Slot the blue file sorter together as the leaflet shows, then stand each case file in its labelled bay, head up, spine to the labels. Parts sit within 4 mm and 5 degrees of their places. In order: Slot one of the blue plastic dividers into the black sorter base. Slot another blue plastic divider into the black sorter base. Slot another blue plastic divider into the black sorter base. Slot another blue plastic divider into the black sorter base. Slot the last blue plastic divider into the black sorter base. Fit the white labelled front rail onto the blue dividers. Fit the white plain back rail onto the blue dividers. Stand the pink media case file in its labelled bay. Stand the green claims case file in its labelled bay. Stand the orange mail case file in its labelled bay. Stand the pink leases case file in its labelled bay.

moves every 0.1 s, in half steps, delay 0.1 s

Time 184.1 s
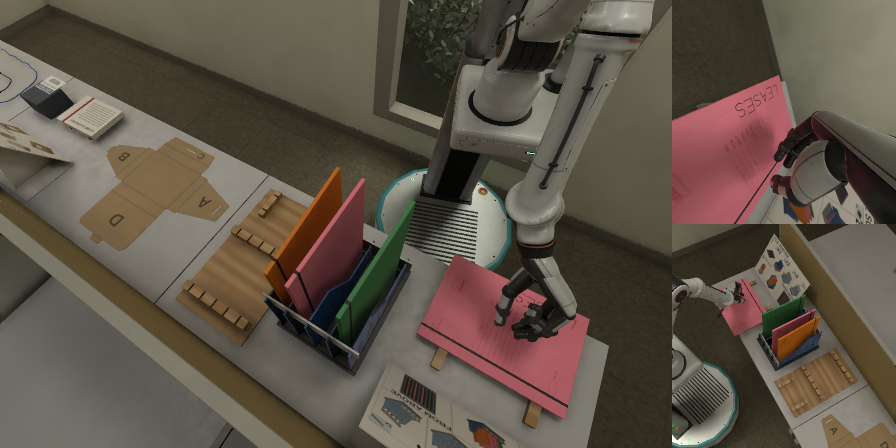C559 R592693297456577453588525459021t521545676i534588678m509588678r486558593l469555584e597546390

R544494556520484527500
R542496554518484530500
R539502555516484529500
R538506554514484529500
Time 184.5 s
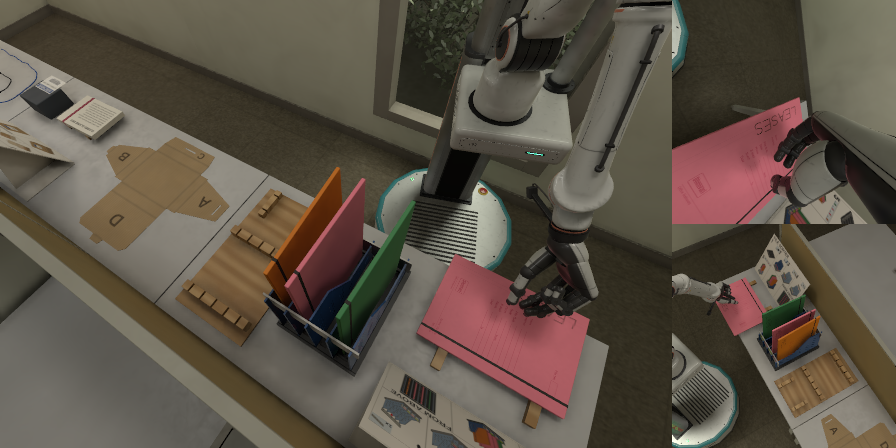C559 R600691309446572457584548474021t521545676i534588678m509588678r486557593l469555584e606541398

R536508550511484530500
R534510546508482530500
R531514546508482530500
R528514544507482532500
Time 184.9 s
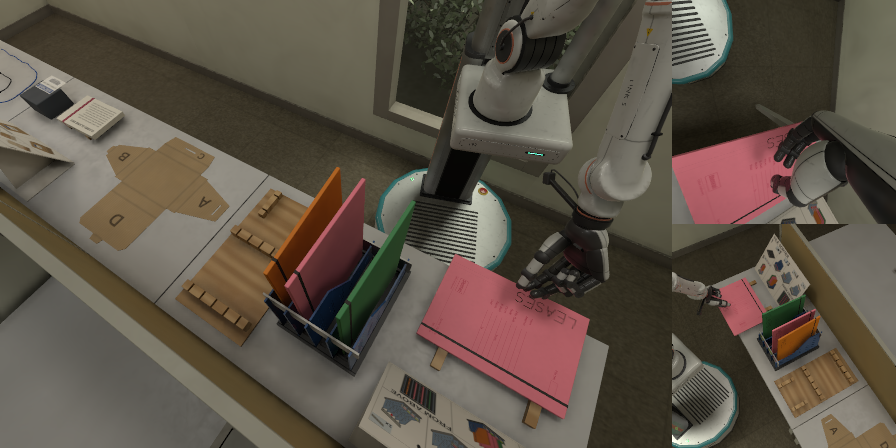C559 R607692319436562454573567489021t521545676i534588678m509588678r486557593l469555584e613539401

R524516542505480531500
R523516536504480530500
R520516534504480530500
R518520533501478530500
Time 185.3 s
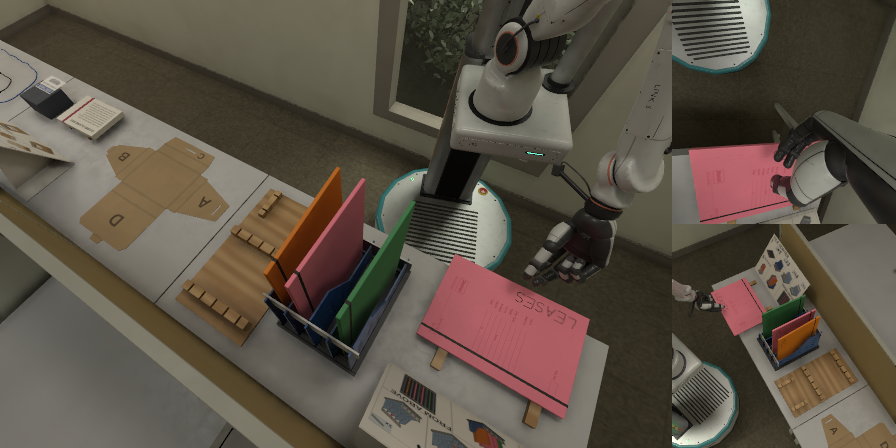C559 R612695327431548446556583501021t521545676i534588678m509588678r486557593l469555584e622541399

R515522530499478529500
R513524526499480529500
R510526524496478529500
R507528522495478528500
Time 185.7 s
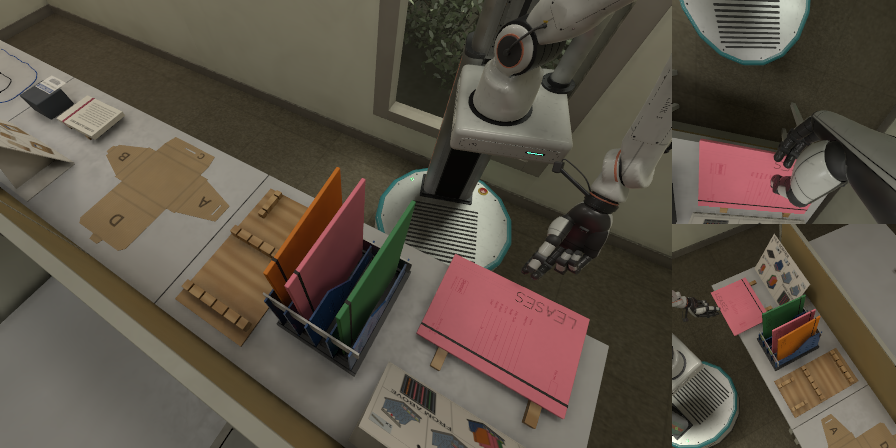C559 R615699332431531434535593508021t521545676i534588678m509588678r486557593l469555584e633547395

R503532520495478528500
R502538514493478527500
R499542509491478526500
R495544504491480523500
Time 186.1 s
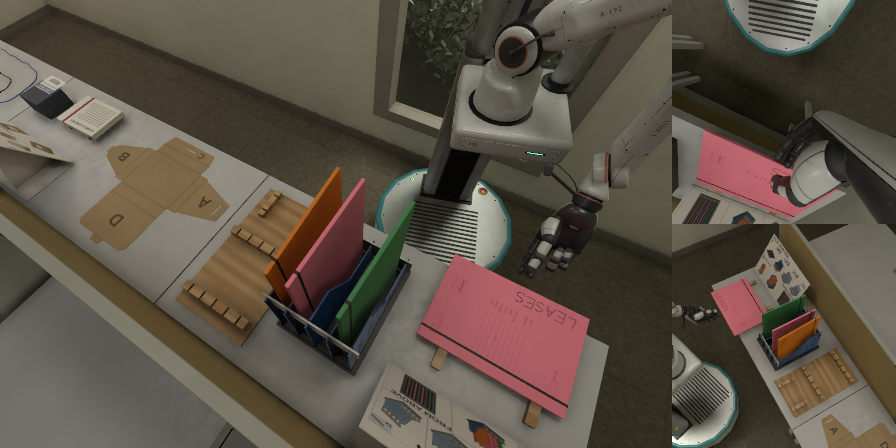C559 R617705334439514422513599507021t521545676i534588678m509588678r486557593l469555584e647559388

R493542500490482517500
R494534498492488511500
R494522498494492508500
R497510498
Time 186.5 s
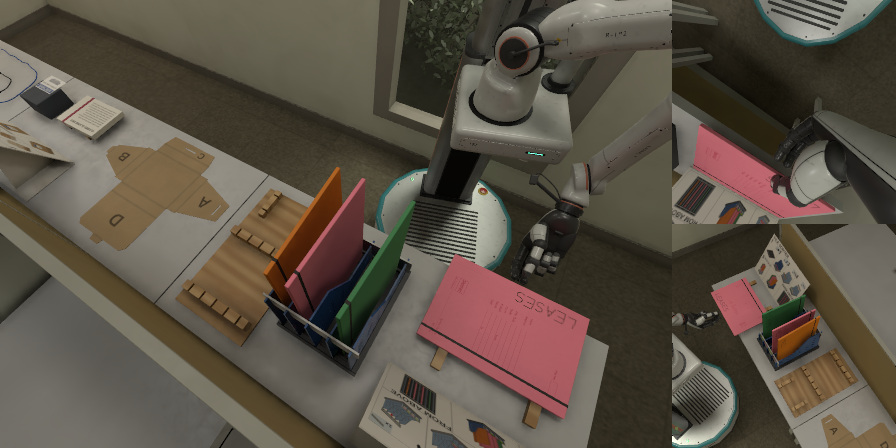C559 R616713333446501416500600501021t521545676i534588678m509588678r486557593l469555584e657575381

R497504500
hold
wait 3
R496498502
R494498501
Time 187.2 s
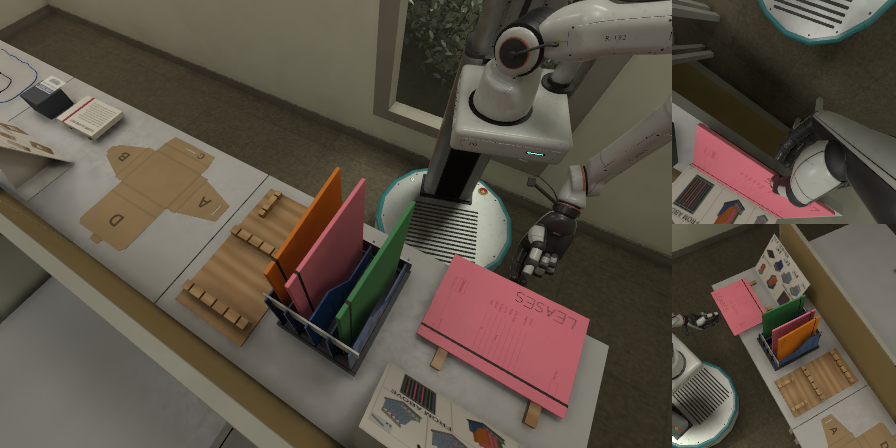C559 R616714333447500415499600500021t521545676i534588678m509588678r486557593l469555584e658577380

hold
hold
hold
R495500497
R491500489
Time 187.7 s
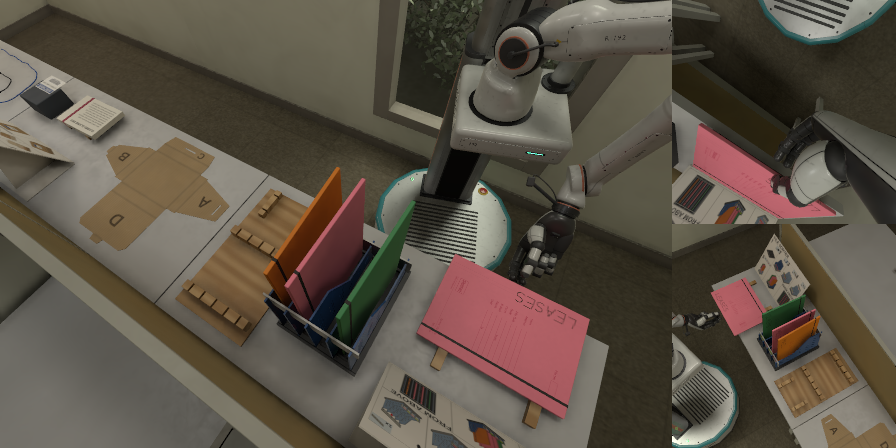C559 R615714333447500415499600500021t521545676i534588678m509588678r486557593l469555584e657577380

R483500478
R480500473t500502500i500496500m500498500
R485500477t500504500i500494500m500495500
R489498485t500504500i500494499
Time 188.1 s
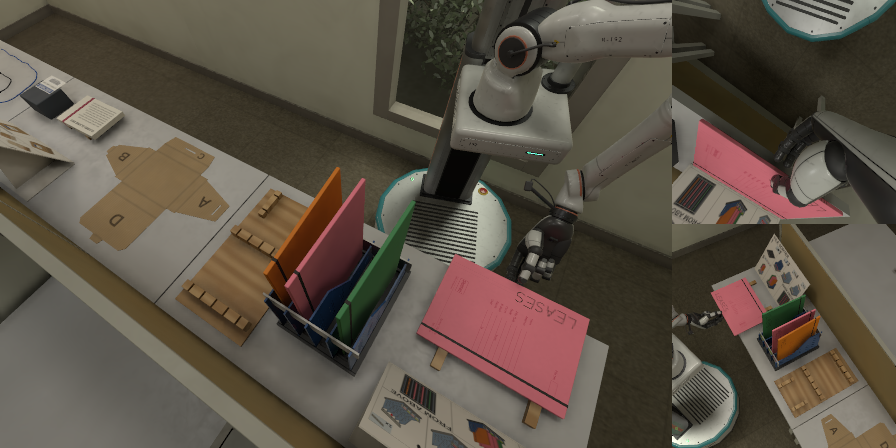C559 R612714329447500415499600500021t521545676i534587678m509588678r486557593l469555584e653578376

R495498494t500504500i500494499m500495500
Rt500504500i500494500m500495500
Ri500496500m500495500
Rt500504500i500501500m500495500
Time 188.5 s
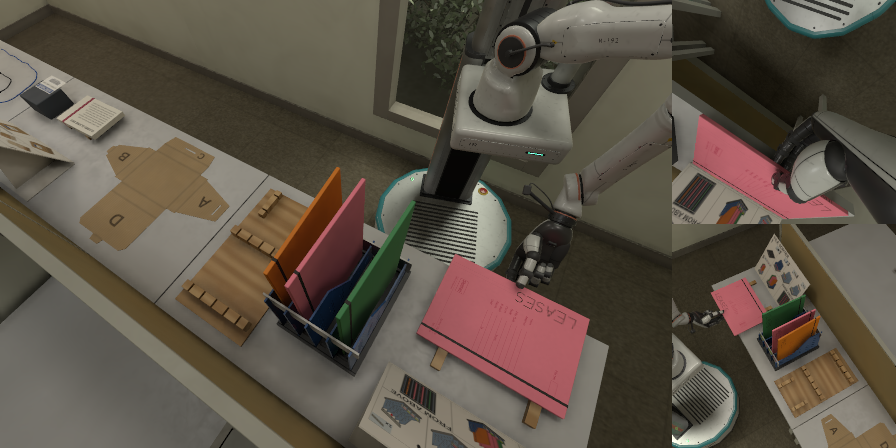C559 R611714327447500415499600500009t521550676i534580678m509581678r486557593l469555584e651577375

Rt500499500m500495500
Rt501506498i499495498m500497498
Rt502519494i498488497m499492495r500500497l501501497
Rt503532487i496483494m499487492r500500496l501501496
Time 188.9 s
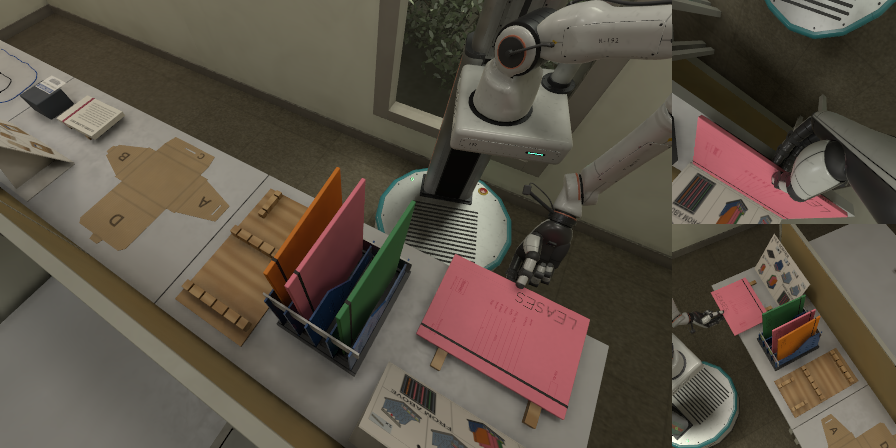C559 R611714327447500415499600501006t521551677i534579678m509578679r486557593l469555584e651577375

R497496500t504533486i496484494m498485492r500500496
R497488498t504533486i496483493m498484492r500500496l501501496
R493474495r500500496
R491452489r500501496l501501497
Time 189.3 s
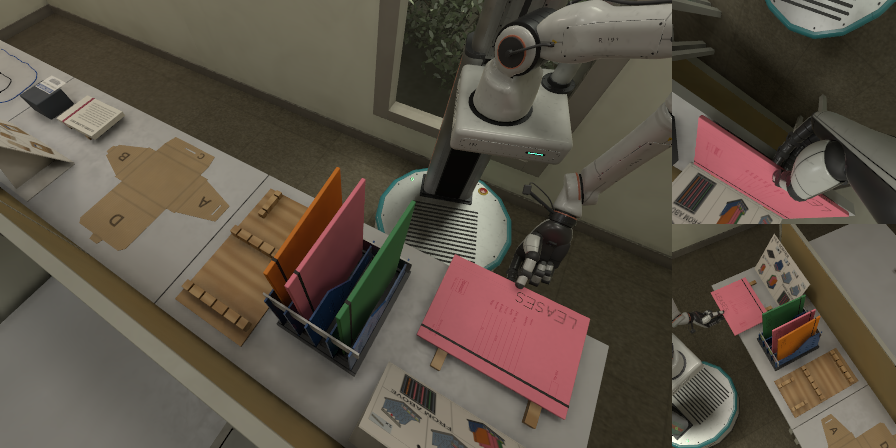C559 R611713326447500415500600501002t521554676i533577678m508577677r486557589l470556580e651576375

R486430482498500499500m500485492r500501496l500501497
R482414477496504495500
R481406474493506490500m500486493r499501496l500501497
R480402469488510486500
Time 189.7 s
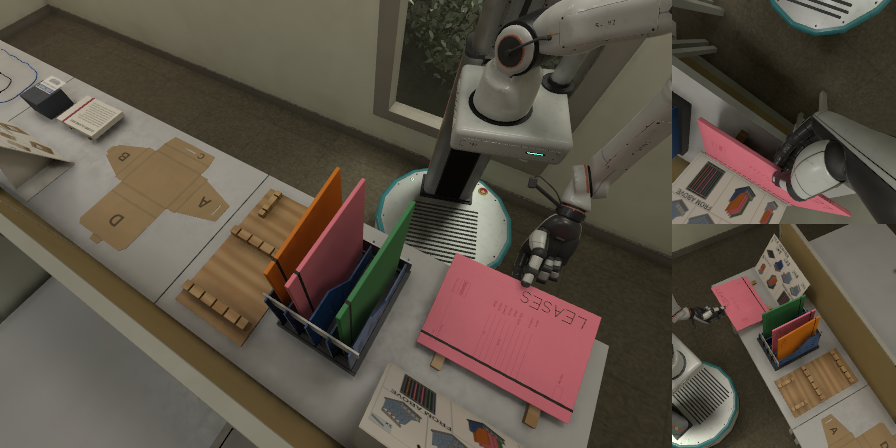C559 R608700323447501415502600501002t521552676i534576678m508577677r486558584l470558576e642562381

R479400468487512484500t504534486r500501497l500501497
R478396465485514480500r500502498l500501498
R477394467483514478500
R474392467482514477500
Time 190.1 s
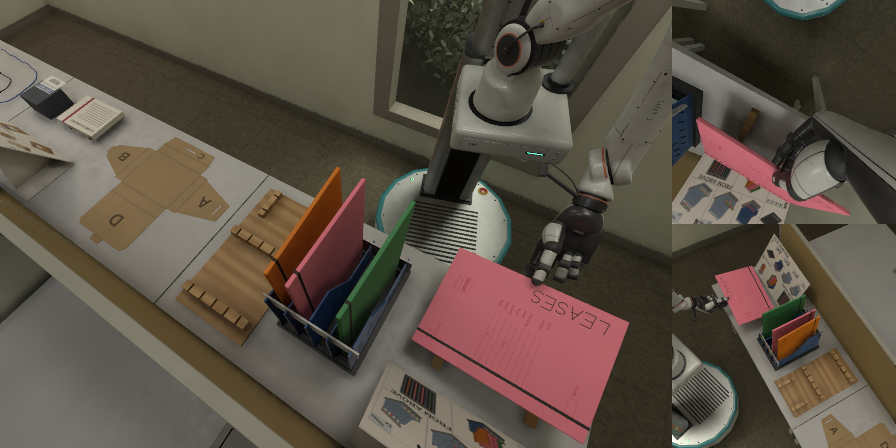C559 R604679316441503420515599492002t521552676i534576678m509577677r486559580l469559573e627544396

R474392467480512476500
R473392469480510476500
R472392470480510476500
R472392470480508476500
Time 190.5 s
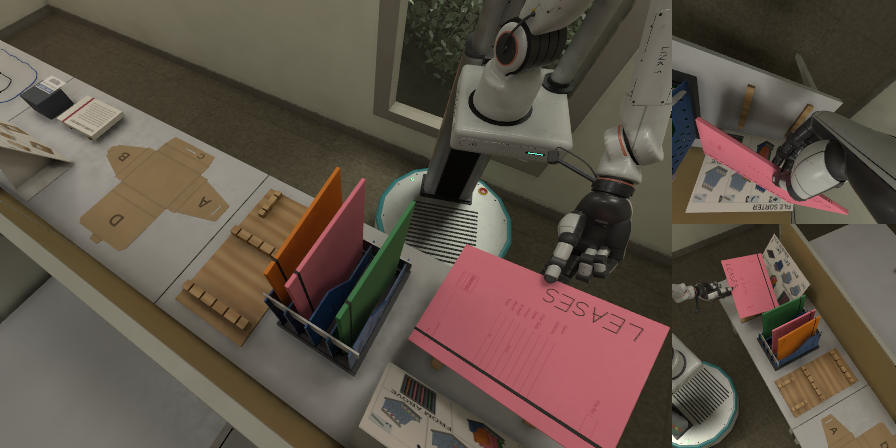C559 R599656309435506425533592479002t521552676i534576678m509577677r486560580l469559572e615534416

R471392472479508475500
R469390475479506475500
R467390477480504476500
R466390479482502477500
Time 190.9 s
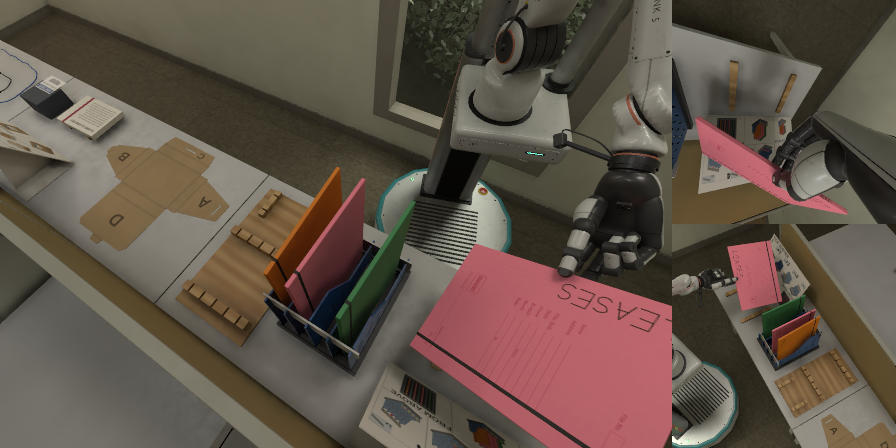C559 R592633303432509427549580465002t521552676i534576677m509577677r486560580l469559572e608530435

R466392483481502479500
R463392486481500479500
R459390488479498478500
R455392495480496476500
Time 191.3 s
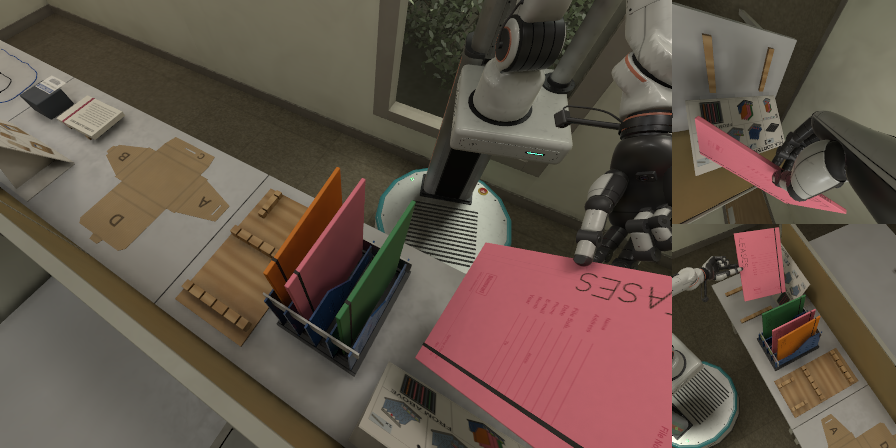C559 R585610298433512426562564455002t521552676i534576677m509577677r486560580l469559572e607531450

R452392503482494477500
R446396511481492479500
R442398520479492481500
R434406531478492479500
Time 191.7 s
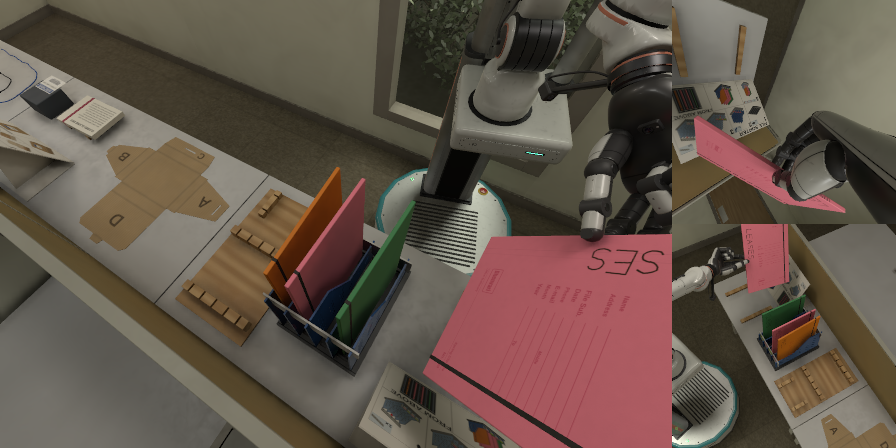C559 R575589298440514422574545451002t521553676i534576677m509577677r486560580l469559572e611532460

R427420544479490481500
R422438555478490482500
R419454565479494485500
R417472571480496486500
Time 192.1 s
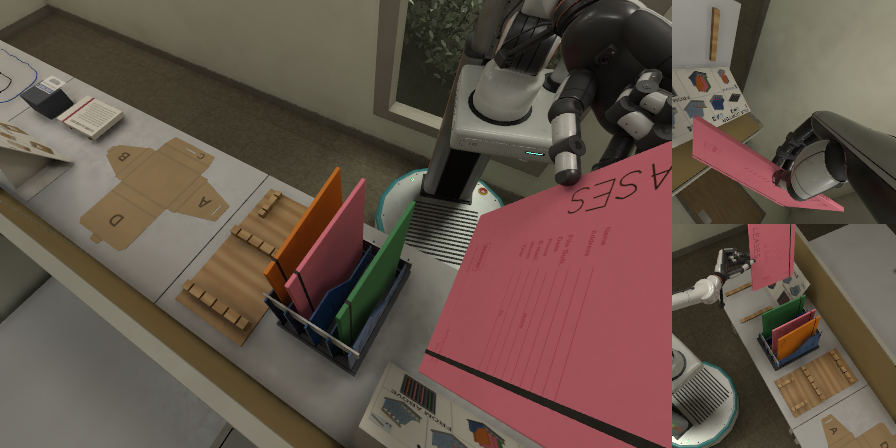C559 R561571307449512415584525453002t521553676i534576677m509577678r486560580l469559572e621534462

R418486577481498489500
R419498580481500489500
R421504581480502491500
R422512579481504492500
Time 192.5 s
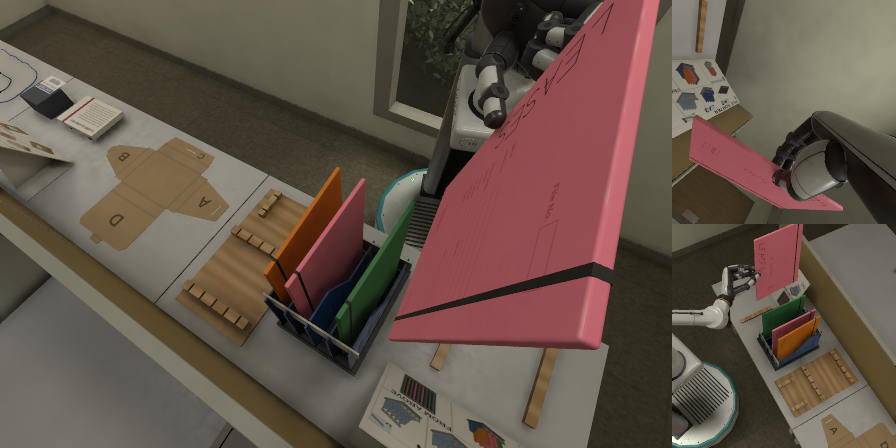C559 R544567324453505412588510454002t521553676i534576677m509577678r486560580l469559572e627533454

R423516578482506494500
R430516571483506496500
R440514560487506498500
R458510542491504499500
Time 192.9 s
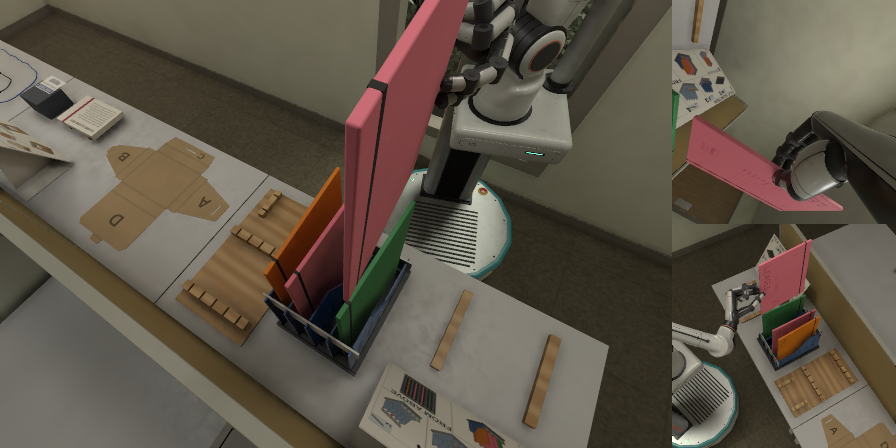C559 R528569341453497412588499453002t521553676i534576677m509578678r486560580l469559572e622531445

R474506523493504500500
R487504508
R497502500
hold
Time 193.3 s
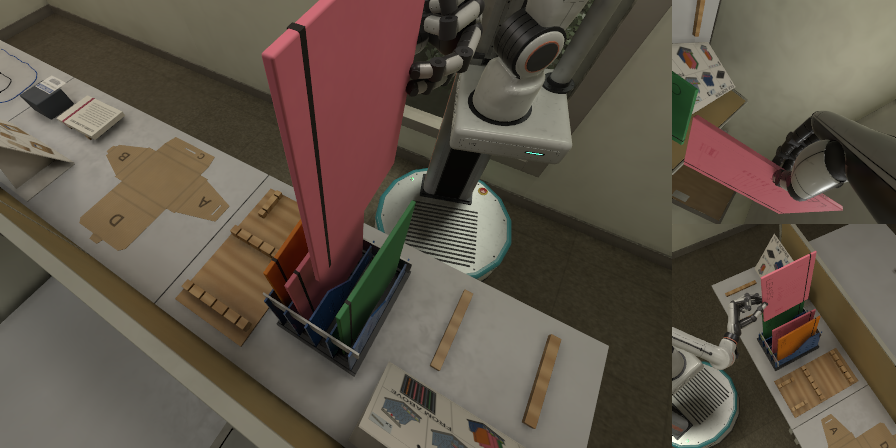C559 R522570348451493413587496451002t521553676i534576677m509578678r486560580l469559572e617531442

hold
hold
hold
hold
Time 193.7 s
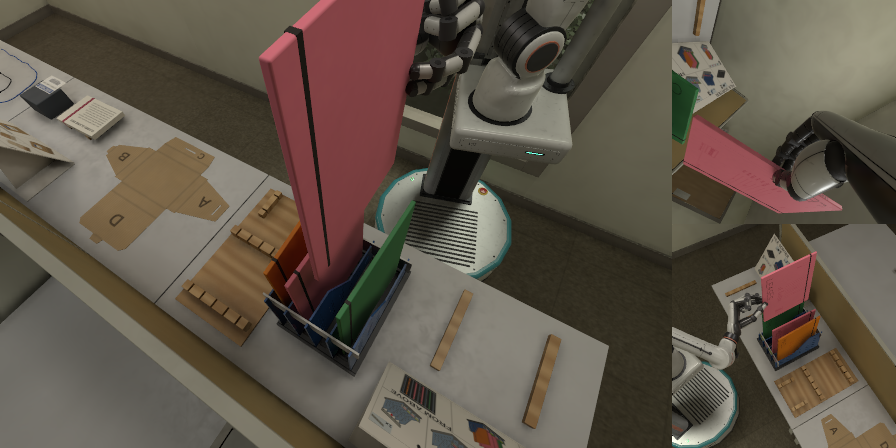C559 R522570348451493413587496451002t521553676i534576677m509578678r486560580l469559572e617531443

R501500498
hold
hold
hold
R500508500497500500500
